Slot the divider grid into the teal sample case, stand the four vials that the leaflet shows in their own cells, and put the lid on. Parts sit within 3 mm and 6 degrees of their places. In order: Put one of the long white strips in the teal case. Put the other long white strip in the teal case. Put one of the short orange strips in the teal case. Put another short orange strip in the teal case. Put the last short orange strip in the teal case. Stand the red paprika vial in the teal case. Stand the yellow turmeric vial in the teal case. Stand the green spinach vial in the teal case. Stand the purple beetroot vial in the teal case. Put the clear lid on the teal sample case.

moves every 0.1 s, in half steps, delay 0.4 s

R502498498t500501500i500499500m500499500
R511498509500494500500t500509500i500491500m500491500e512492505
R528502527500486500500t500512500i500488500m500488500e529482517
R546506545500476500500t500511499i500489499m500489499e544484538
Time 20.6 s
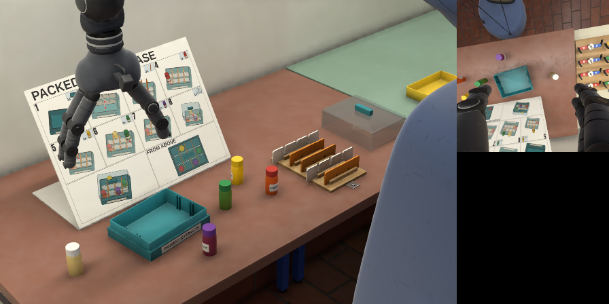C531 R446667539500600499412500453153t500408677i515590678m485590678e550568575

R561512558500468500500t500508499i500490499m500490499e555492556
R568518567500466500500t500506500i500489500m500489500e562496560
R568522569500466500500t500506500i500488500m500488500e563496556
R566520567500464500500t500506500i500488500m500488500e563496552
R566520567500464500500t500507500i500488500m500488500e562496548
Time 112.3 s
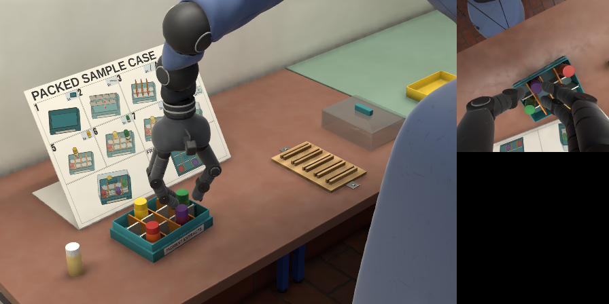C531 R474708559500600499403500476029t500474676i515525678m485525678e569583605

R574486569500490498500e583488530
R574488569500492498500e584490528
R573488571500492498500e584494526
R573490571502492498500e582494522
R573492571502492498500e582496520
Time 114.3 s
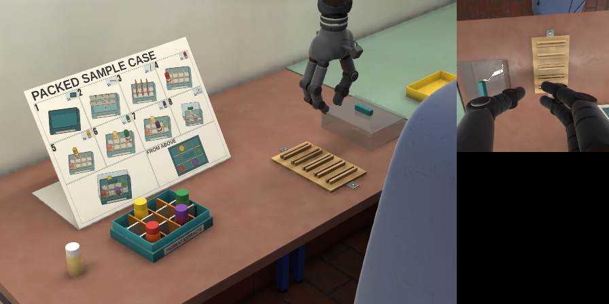C531 R554697639499600499416499446029t500474676i515525678m485525678e659576626

R552524547502494498500
R531524529502496498500
R513516511
hold
hold
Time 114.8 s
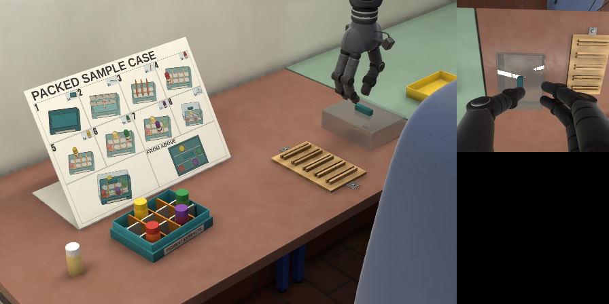C531 R576701660499600499422499438029t500474676i515525678m485525678e674580625

hold
hold
hold
R498516498500498500500e503528512
R496532498e504550522
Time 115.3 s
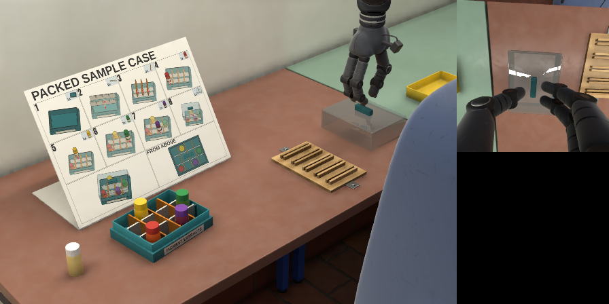C531 R580705664500600500423500437029t500474676i515525678m485525678e676583626

R498538500e502546520
R498530498
R498516496
R498502496
hold
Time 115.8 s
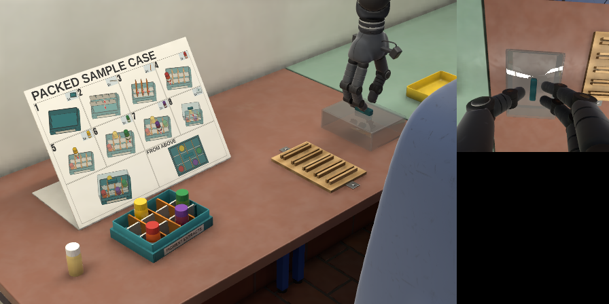C531 R580709664500600500423500436029t500474676i515525678m485525678e677588628

hold
Rt500504500i500496500m500495500
hold
Rt500504500i500496500m500495500
Rt500504500i500496500m500495500
Rt500504500i500496500m500495500
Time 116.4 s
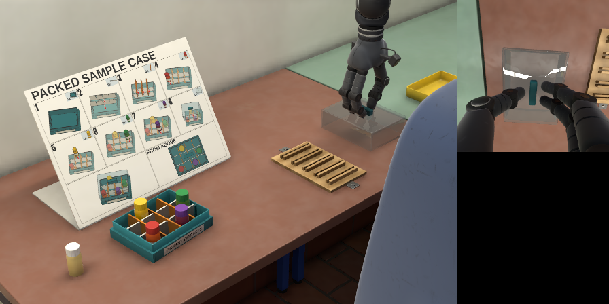C531 R580714664500600500423500436028t500474676i515525678m485524678e677591629

Rt500504500i500496500m500495500
Rt500504500i500496500m500495500
Rt500504500i500496500m500501500
Rt500499500i500496500m500501500
Rt500503498i500498499m500496498
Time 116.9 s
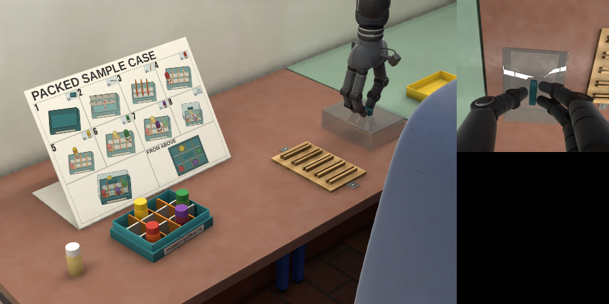C531 R580714664500600500423500436016t500480676i515519678m485517678e677591629

Rt500510496i500492497m500489497
Rt500518493i500488495m500485495
R495486493500496500500t500519492i500486494m500485494
R485466487500492500500
R467452469502484500500
R443450448502474498500
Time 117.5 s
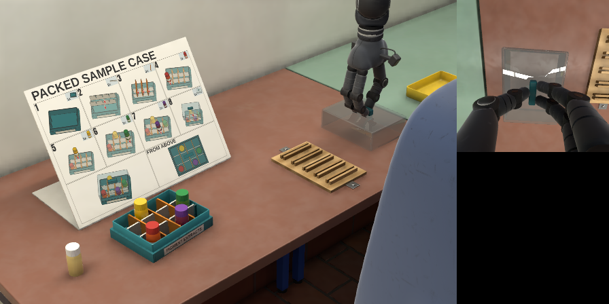C531 R580714664500600500423500436010t500483676i515515678m485515678e677591629

R428458435500470498500e444466497
R422466432500468500500e438468496
R422470430500468500500e438476498
R422474430498468500500e436480500
R423476428498468500500e434480498
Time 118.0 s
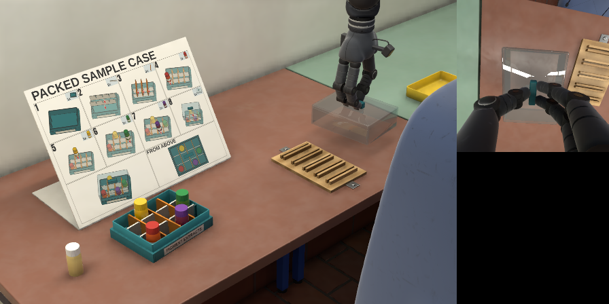C531 R571705656500600501434500425009t500484676i515515678m485515678e672586628

R421478428500468500500e430480495
R421480428500468500500e428482493
R419478428498468502500e429484491
R421480428498468502500e427484489
R420482430500468500500e425486489
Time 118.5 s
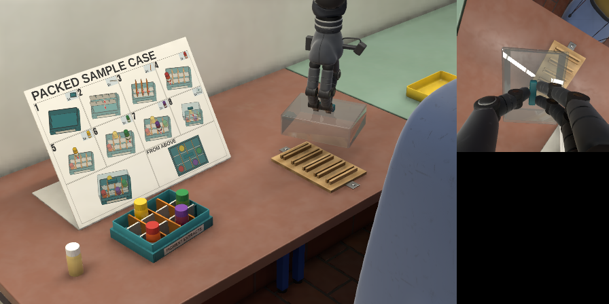C531 R552698640500600500457501410009t500484676i515515678m485515678e654577627

R418484430500468500500e421488486
R419484428498468502500e421488482
R421484428498468502500e422488478
R423486428500468500500e422490476
R421488428500468500500e418492474
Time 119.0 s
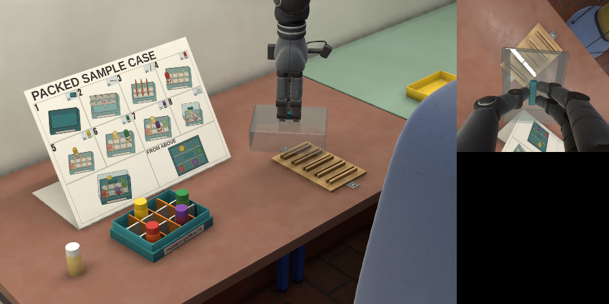C531 R528694618501600501489501401009t500484676i515515677m485515678e633571623

R419488428500468502500e419492470
R419488428500468502500e421494468
R421490428500468500500e419496464
R421492428500468500500e417496460
R419494428500468502500e420498458
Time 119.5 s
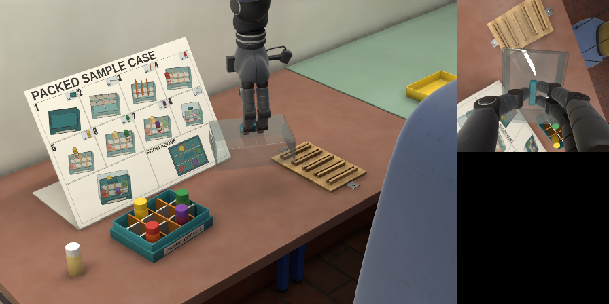C531 R506690599501600500520500402009t500484676i515515677m485515678e610567616

R419496428500468502500e420500456
R421498428500468502500e420504452
R421502428500468502500e420506450
R422508430500468500500e421510448
R434514439500472500500e432512455
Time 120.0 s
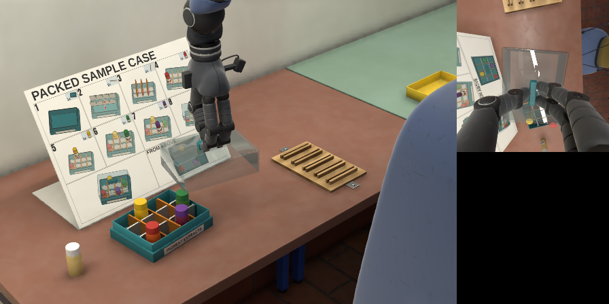C531 R484689580500600500549500413009t500484676i515515677m485515678e587564604

R452522455500480502500
R474518475500488502500
R493508491500494502500
R500498498
hold
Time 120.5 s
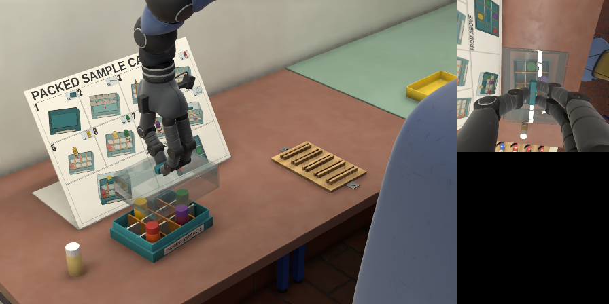C531 R464692562501600500571499430009t500484676i515515677m485515678e566565589

hold
hold
hold
R502498500
hold
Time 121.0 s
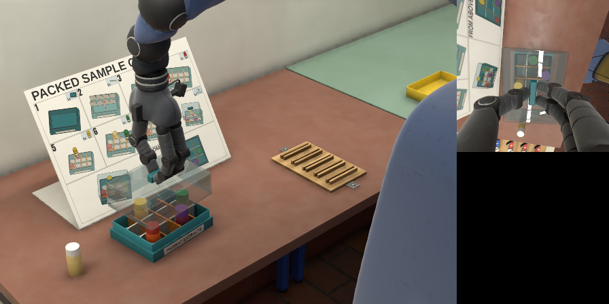C531 R462694560500600500574500433009t500484676i515515677m485515678e562567587

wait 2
R498512500
R498530500
R498538500
R500534500
R500526498
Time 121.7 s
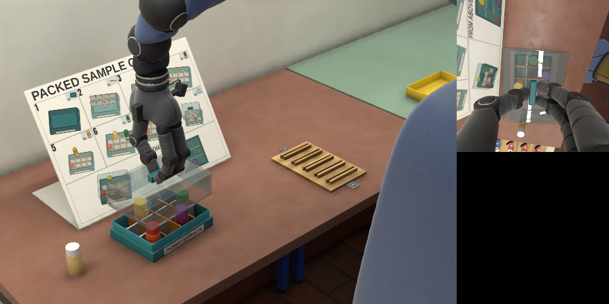C531 R462694561500600500574500433009t500484676i515515677m485515678e562567588

R500518496
R500516498
R500518498
R500518498
R502516498
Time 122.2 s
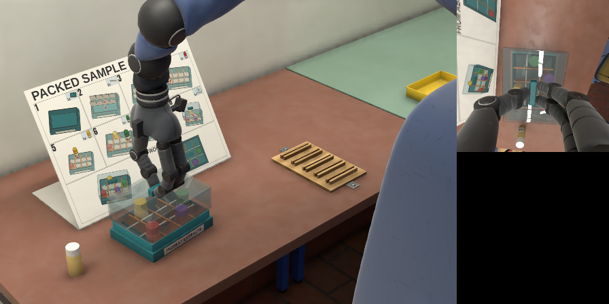C531 R461702561500600500574500433009t500484676i515515677m485515678e559572590

R502508498
hold
R500502498
hold
Rt500513495i500489496m500489496
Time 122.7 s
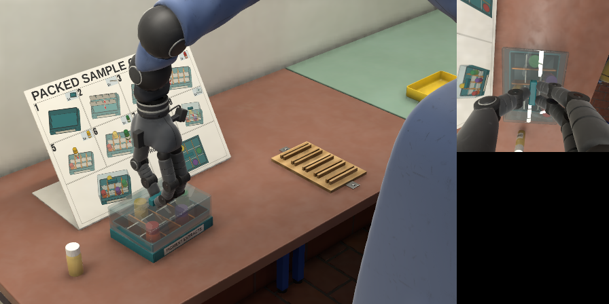C531 R461708561500600500574500433008t500484676i515515677m485514678e558576591

R500500498t500504499i500496499m500496499
R500498498t500499500i500501500m500501500
R500496498t500498500i500502500m500502500
R500492498t500497500i500503500m500503500
R500474498t500496500i500504500m500504500e505484492
R500456498t500488500i500512500m500512500e509472487
R502436496t500489500i500512500m500512500
R500424496t500492500
R500420498
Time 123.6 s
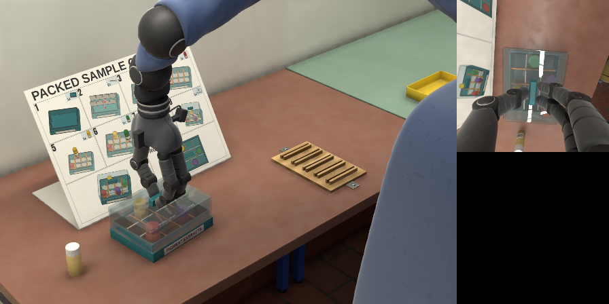C531 R461708561500600500574500433014t500481676i515517678m485517678e558575591

R500426500m500502500
R500440500t500499500
R500456498
R500478498
R500492498
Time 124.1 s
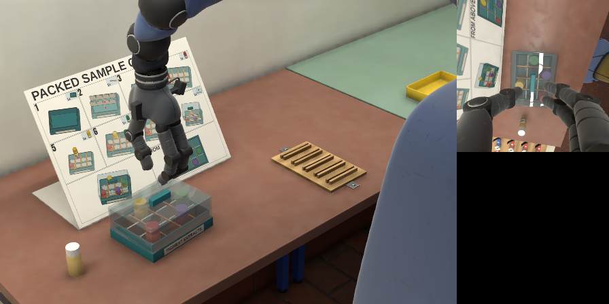C531 R462691561500600500574500433039t500469676i515530678m485530678e563565587

hold
hold
hold
hold
hold
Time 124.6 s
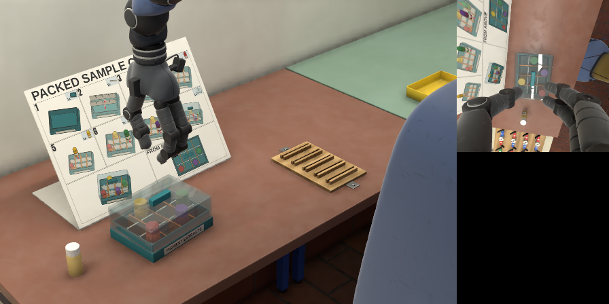C531 R462681561500600500574500433040t500468677i515530678m485530678e566560585

hold
hold
hold
hold
hold
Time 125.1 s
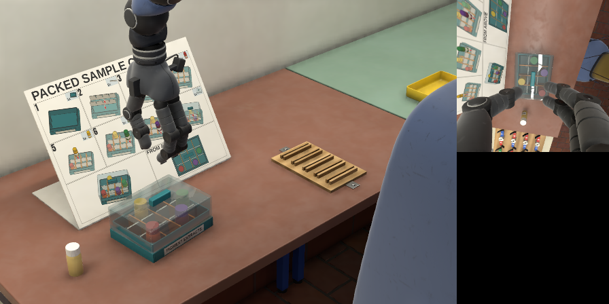C531 R462681561500600500574500433040t500468677i515530678m485530678e566560585

hold
hold
hold
hold
hold
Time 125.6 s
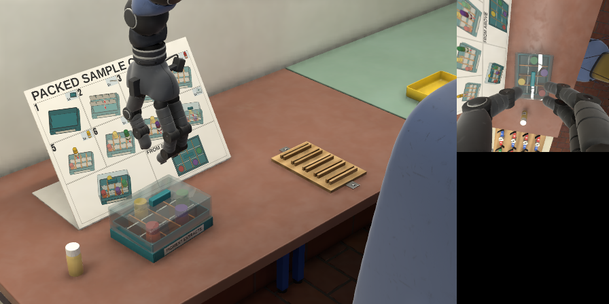C531 R462681561500600500574500433040t500468677i515530678m485530678e566560585

done
